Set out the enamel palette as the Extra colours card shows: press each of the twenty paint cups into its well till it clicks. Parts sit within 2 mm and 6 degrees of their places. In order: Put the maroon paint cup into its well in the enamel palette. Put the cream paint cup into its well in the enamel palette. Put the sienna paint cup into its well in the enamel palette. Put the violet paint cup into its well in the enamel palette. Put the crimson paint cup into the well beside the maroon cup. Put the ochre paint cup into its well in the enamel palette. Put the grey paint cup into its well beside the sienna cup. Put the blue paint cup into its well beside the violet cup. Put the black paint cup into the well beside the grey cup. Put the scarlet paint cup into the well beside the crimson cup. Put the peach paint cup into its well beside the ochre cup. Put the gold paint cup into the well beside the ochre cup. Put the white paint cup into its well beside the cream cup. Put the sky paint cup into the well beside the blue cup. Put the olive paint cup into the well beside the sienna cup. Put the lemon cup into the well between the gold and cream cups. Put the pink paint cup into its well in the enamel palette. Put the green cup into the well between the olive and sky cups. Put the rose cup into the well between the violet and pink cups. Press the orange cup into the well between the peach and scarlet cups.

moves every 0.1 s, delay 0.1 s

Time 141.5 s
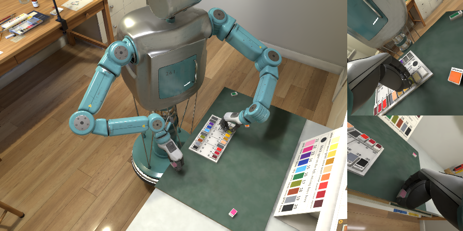C548 R504766418499600500563501423026t515527624i521568625m504568625e417706425 L571763462501600500583499445002t516461621i520446623m504442624e612700510

R500490500t500508498i500495499m500496499 L500512500m500496502
R500490500t500505499i500497499m500497499 L500515500t498511504i501492503m500495503
R501491499t500505499i500498500 L500515500500501500500t498512504i501491503m500494503
R501493499t500507499i500496500 L501512501t497518504i501486503m500490503
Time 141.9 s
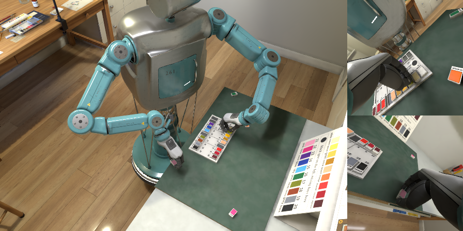C548 R504762418499600500563501423028t515525624i521568625m504568625e416705425 L570765462500600500583499445001t517459622i521445623m504442623e611701509

R501495499t500510498i500495499m500496499 L501495501t497522504i501483503m500487503e503494501
R501496499 L500478501t496525504i500481503m500486504e507487502
Rt500508498i500496499 L500477500t498515502i500491501m500493502
Rt500507499i500497499 Lt500498499i500502499m500502499
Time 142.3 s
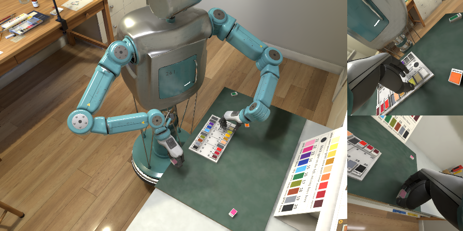C548 R504760418499600500563501423028t515525624i521568625m504568626e416704424 L570759462501600500583499444036t514480626i521428626m504429627e612698509

Rm500497499 Lt501492499i500506499
Lm500504499
Li500503500
Rt501506499 Lt501498500m500501500 B500499503
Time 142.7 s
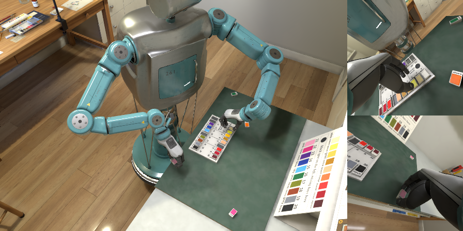C548 R504760418499600500563501423028t515525624i521568625m504568626e416704424 L571758462500600500583499444027t515474625i521433625m504433625e613697510

B499495511
Ri500498500 B498489522
B497484534
Rt500506499 B497479545
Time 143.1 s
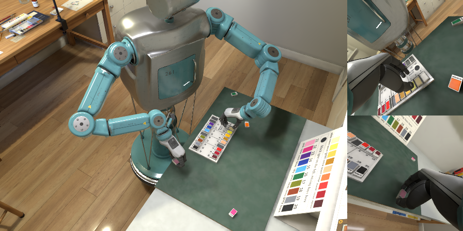C548 R506760417499600500567501426028t515525624i521569625m504568626e418704421 L571758465500600500585500448025t515473625i521433625m504433625e611697513

Rt500505499 B496474554
B496470562
Rt499504499m500498499 B495468568
Rt499503499i500498499 B495466573
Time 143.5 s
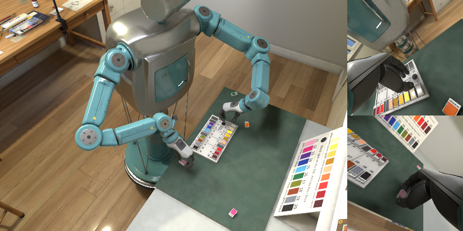C548 R515760417499600500579501439029t515525624i521569625m504568626e426704406 L570758475501600500593499464025t515473625i521433625m504433625e602697528

B496464575
Rt500506499 B496463576
R500500499500500499500t501510498i500496499m500496499 L500500499 B496464575
Rt501515496i499492498m500495498 B495466572
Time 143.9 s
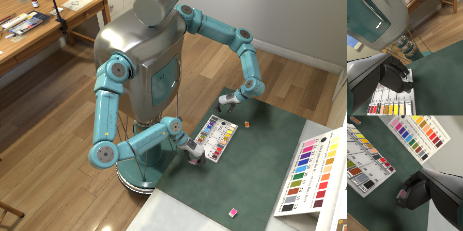C548 R526760418499600500591501458029t515525624i521568625m504568625e442704387 L566758487501600500599499486025t515473625i521433625m504433625e586697546

Rt501517496i499491498m500494498 B496469567
Rt501516496m501493498 B496472561
Rt501515496 B496475553
Rt501514496 B497480543
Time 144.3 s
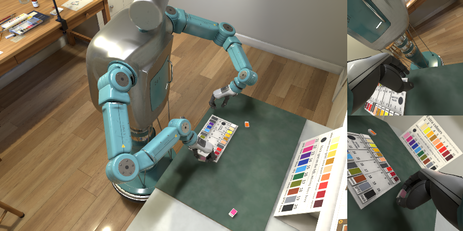C548 R535760421500600500597500478027t515526624i521568625m504568625e459704374 L561758497501600500600499506025t515473625i521433625m504433625e567697560

Rt501512497i500492498m500494498 B498485532
B498490521
Rt501511498i500494499m500495499 B499495510
hold
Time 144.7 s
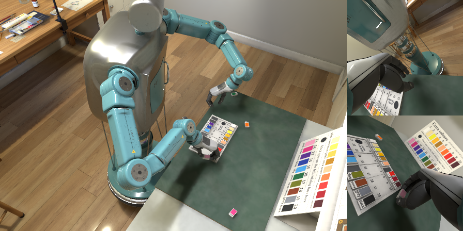C548 R539760423500600500599500486027t515526624i521568625m504568625e469704369 L558758501501600500599499515025t515473625i521433625m504433625e557697565

Rt500510498
Rt500509498i500495499
Rt500507498i500496499m500496498
Rt500505499i500497500m500497499
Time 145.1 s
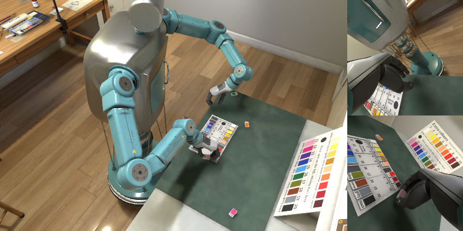C548 R539760423500600500599500486028t515526624i521568625m504568626e470704369 L558758501500600500599500515025t515473625i521433625m504433625e557697565

Rt500505499i500498500
Rt500507498i500497499
Rt500507499
Ri500497499
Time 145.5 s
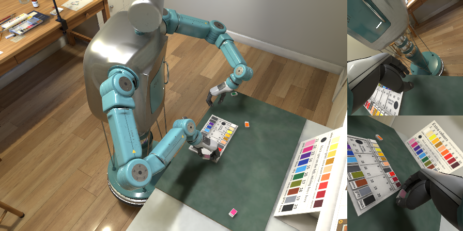C548 R539760423500600500599500486028t515525624i521568625m504568626e470704369 L558758501501600500599499515025t515473625i521433625m504433625e557697565

Rt500509498i500495499m500496498
R501499503t501512497i500494499m500495498 L502499501t500504500i500496500m500496500
R503496511500502500500t500511498 L505498505500499500500t500509500i500490500m500490500
R506494524500505500500m500495499 L511497511500498501500t500509500
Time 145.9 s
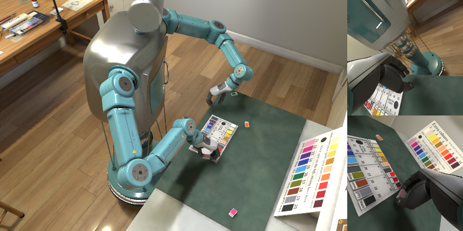C548 R539760424500600500599500486028t515526624i521568625m504568625e470704369 L558758501501600500599499515028t515475625i522432625m504432625e557697565

R511494542500509500500t500510498 L520496520500496501500m500494500
R515495557500511500500t501509498i499495499e551531547 L528497526500494500500
R517497564500512500500t501507498i499497499m500496499e554529559 L531499529500494500500
R517499566500512500500t500505499i500498500m500497499e549525567 L531500530500494500500
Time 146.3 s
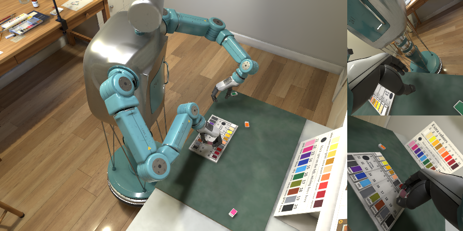C548 R545758443500600500596500473028t515525624i521568625m504568626e485714381 L567756510500600500598500522043t515482625i522424625m504424626e556695569

R517502566500513500500t500504499e541520572 L531502530500494500500
R516505566500513500500t500506499e532514574 L531504530500494499500
R516508564500512500500i500497499e524509573 L530505529500494499500
R514509557500510499500t500506499e516504565 L526506525501494500500
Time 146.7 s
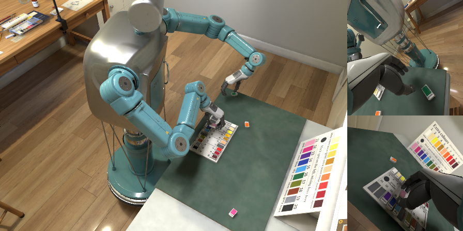C548 R552759470499600500589501455028t515525624i521569625m504568626e503722410 L581758522500600499595501530044t515482625i522423625m504424626e556694572

R510508541500507499500t500505499e510500546 L519506517501496500500
R506506523500504499500t500506499e507496525 L511505510
R502504509t500508498i500496499m500496499 L504503504500499499500
Rt500509498
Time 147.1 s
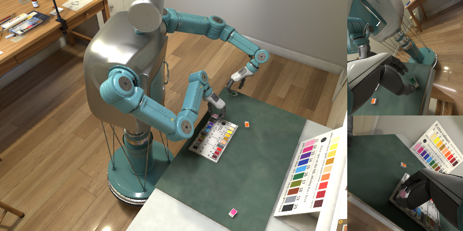C548 R556762485500600499585500447028t515525624i521568625m504568626e508722430 L588760529499600500594501535044t515482625i522423625m504424626e556694570

R500500500501500500500 L500500500
Rt500509498i499495499
hold
R500503500500498500500 L500505500
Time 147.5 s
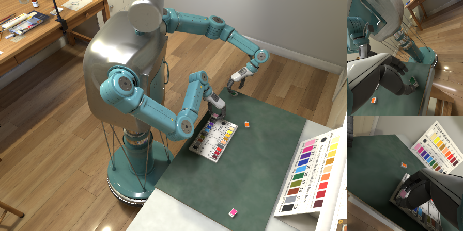C548 R556762485500600500585500447028t515525624i521568625m504568626e509722430 L588760529500600500594500535044t515482625i522423625m504424626e556694571

R501507500500497500500e502497495 L500510499501500500500
R501509499500497500500e504495494 L499514499
R501508499t500507499i500496500e504495495 L500514499
R500506500t500503500i500498500m500498500 L500511500
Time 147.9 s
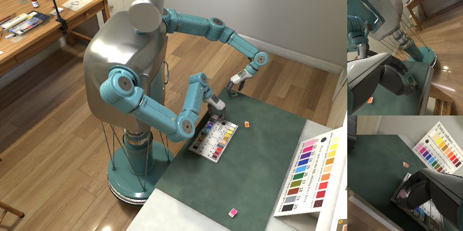C548 R557765485500600500587500450028t515525624i520568625m504568626e509721429 L588764529500600501594500535044t515482625i522423625m504424626e556695569

R500504500t500499500i500501500m500501500 L500508500t500496500i500502500m500502500
Rt500499500 L500506500t500492500i500505500m500505500
Rt500499500i500502500m500502500 L500504500m500505500
Rt500498500i500503500m500503500 Li500505500m500505500
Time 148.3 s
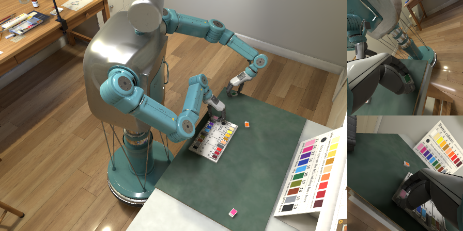C548 R557766485500600500587500450031t515523624i520569625m504569626e510721429 L588767529500600501594500535039t515479625i521425625m504425626e556697567

Rt500496500i500505500m500505500 Li500501500m500501500
R500493500i500505500m500504500e505494498 L500500500t501488497i499508499m500504499
R500485500t500503500i501500500m500497499e511487497 Lt502479494i499513497m500507498
R500487500t500506500i501491500m500494499e509488497 Lt502478493i499515496m500508497
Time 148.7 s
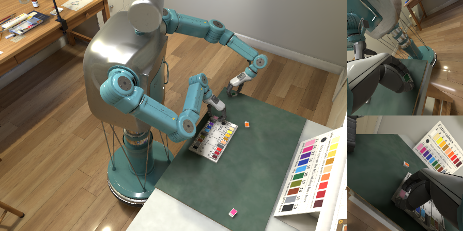C548 R557764485500600500587500450039t515520624i521574625m504573626e510720428 L588768529500600501594500535028t515473624i521430625m504430625e556697567

Rt500509500i500488500 Lt501482495i500513497
R500500500t500506500i500493500m500495500 Lt501485496i500511497m500506498
R500502500t500505500i500495500m500496500 Lt501487497i500509498
R500502500t500504500m500496500 L500498500t501489497i499507498m500504499
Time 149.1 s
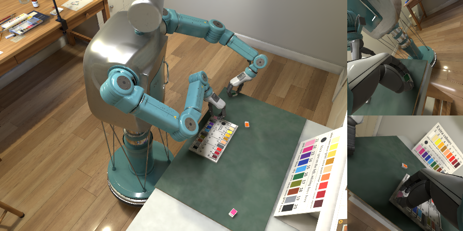C548 R557762485500600500587500450022t515528625i521564625m504566625e512717427 L588768529500600501594500535027t515472624i521431625m504431625e556697567

R500502500t500503499i500497499m500499500 L500496500t500491498i499506499m500503500
R500506500t501513496i499491497m500496499 L500493500t500493498i500505499
R500511500t500501500i500499500m501500500 L500491500i500504499
R500513500t501508498i500496499m500497499 L500490500t500495499m500502499
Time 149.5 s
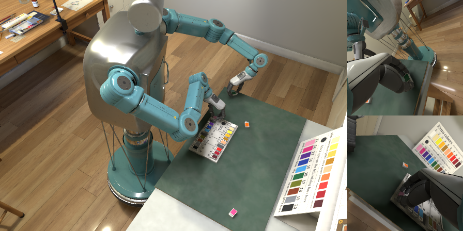C548 R557764485500600500587500450009t515536623i521558624m504563624e512718428 L588766529500600501594500535028t515473624i521430625m504430626e556697568

R499515500t501512496i500493498m500496499 L500490500
R499516500t502513495m500496499 L501491500t500493499m500503499
R500514498t502511496 L502492500t501490498i500506499
R501498497t502505499i500501500m500500501 L502494500t501489497m500504499
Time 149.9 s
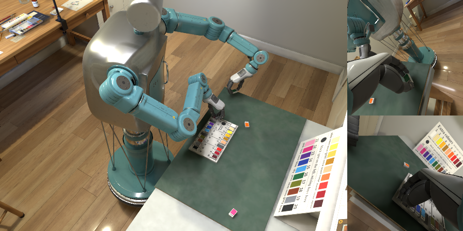C548 R556765486501600501587500450000t514541621i521552622m504559622e511718428 L587761529500600501594500535028t515474624i521431625m504430625e556695570

R500478497t501494502i500508502m500504502e509488497
R500473499t500486504i500513503m500508503e512484497 L500498500t500491498
R499484500t500485504i500512503m500507502 Lt500492498
Ri500508501 Lt500491498
